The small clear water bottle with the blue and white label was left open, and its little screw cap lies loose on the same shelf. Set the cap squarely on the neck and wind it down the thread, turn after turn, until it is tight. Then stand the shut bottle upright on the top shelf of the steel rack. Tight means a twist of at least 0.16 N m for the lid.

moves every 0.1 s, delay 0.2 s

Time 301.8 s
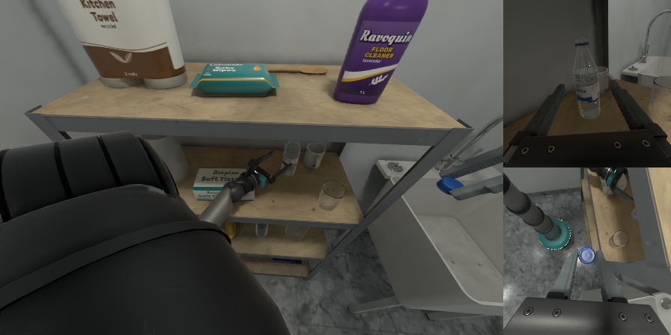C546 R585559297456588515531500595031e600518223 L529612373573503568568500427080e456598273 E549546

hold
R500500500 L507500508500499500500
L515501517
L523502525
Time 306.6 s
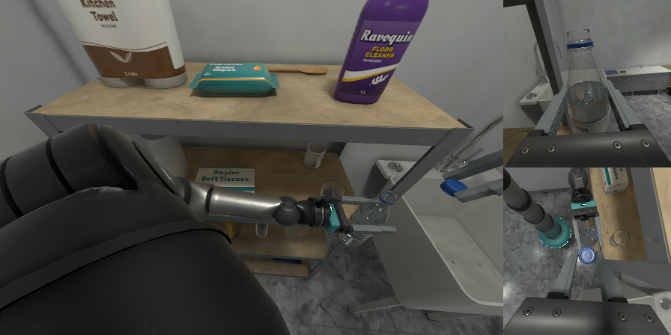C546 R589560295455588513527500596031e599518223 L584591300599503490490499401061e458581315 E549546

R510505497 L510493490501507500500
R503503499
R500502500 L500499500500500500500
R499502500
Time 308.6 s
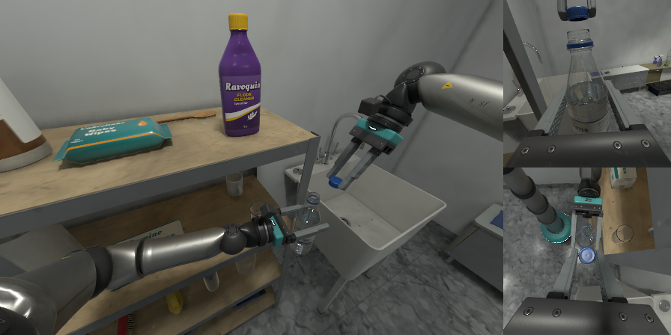C535 R551567330456589486470500596031e590523273 L546592329595504530530500405061e426582288 E519535

R492502496
R483504493
R479504492
R479504492
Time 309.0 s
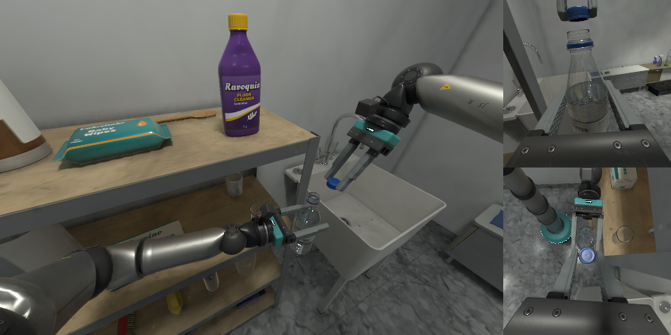C535 R547568329456589487470500595031e590523273 L546592329595504530530500405061e425582288 E519535

R480504492
R483504493
R490503496
R497503499
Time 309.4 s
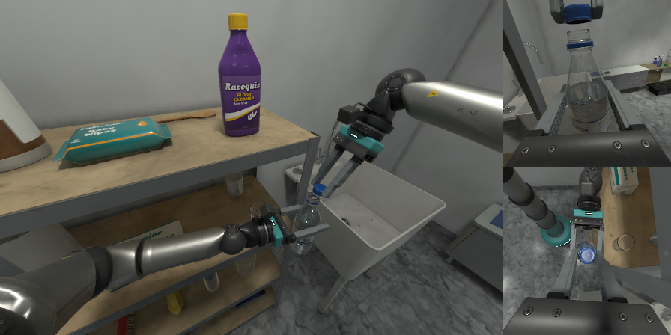C535 R539569326456589487470500595031e591524272 L546592329595504530530500405061e426582288 E519535

hold
R501501500
R500501500
hold
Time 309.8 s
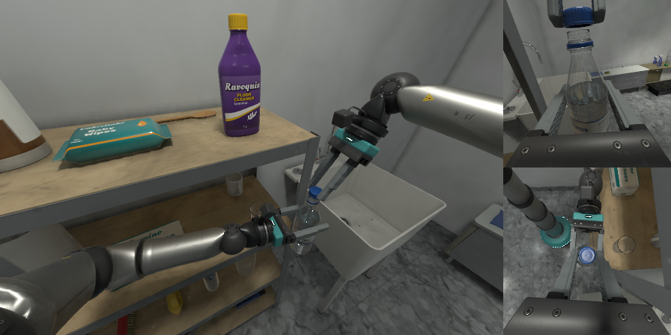C535 R538570326456589487470500595031e591525272 L546592329595504530530500405061e426582288 E519535

hold
hold
hold
hold
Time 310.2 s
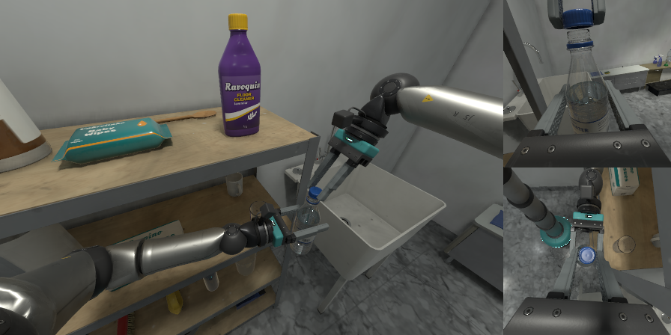C535 R538571326456589487470500595031e591525272 L546592329595504530530500405061e426582288 E519535

R499501500
R499503500
R500504500
R500504500
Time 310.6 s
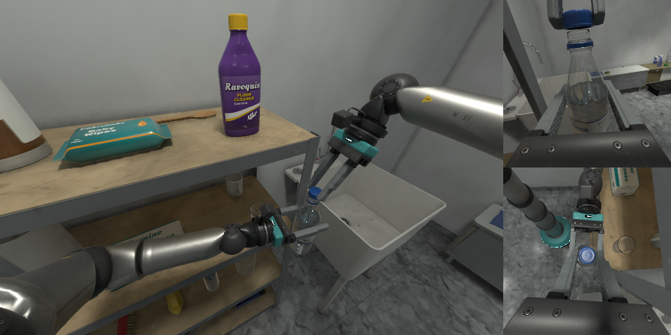C535 R537571326456589487470500595031e591525272 L546592329595504530530500405061e426582288 E519535

R500504500
R500504500
hold
hold
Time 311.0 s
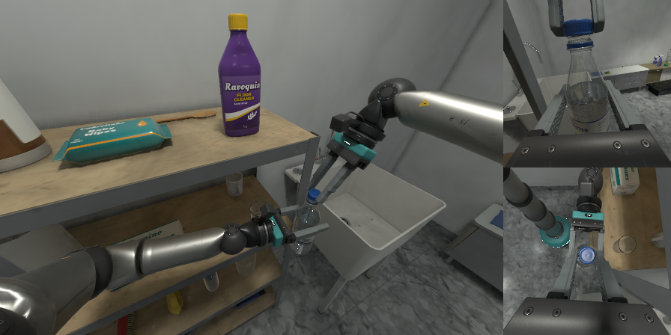C535 R538573326456589487470500595031e591526272 L546592329595504530530500405061e426582288 E519535

R500500500500500500500
hold
R500500500500501500500
R500501500500509500500 L499499500500498500500
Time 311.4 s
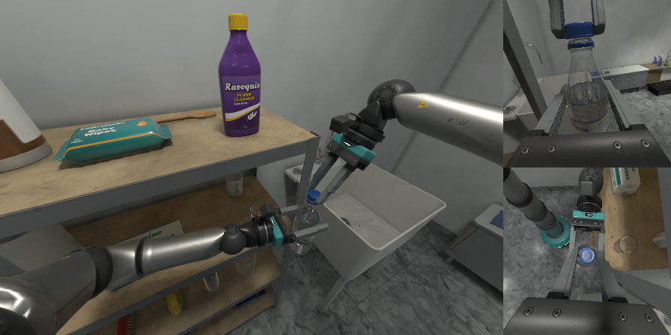C535 R538573326456589486470500595031e591526273 L546592329595504530530500405060e426582288 E519535

R500502501500519500500 L499499501500495500500
R501501501500529500500 L500498501500492500500
R501501501500536500500 L499498502500490500500
R500501501500538500500e519492477 L499498502500489500500
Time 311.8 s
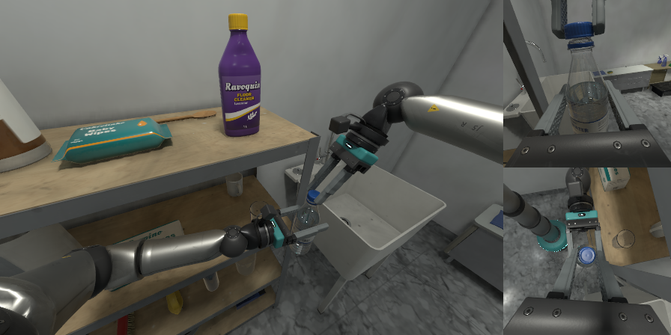C535 R537573326454589498496500600031e596526268 L546592330593504537537500407060e426582288 E519535

R500502501500538499500 L499498502500489500500
R501502501500538499500 L499498501500490500500
R501502501500538500500 L499498501500490500500
R501502501500539500500 L499498502501490500500
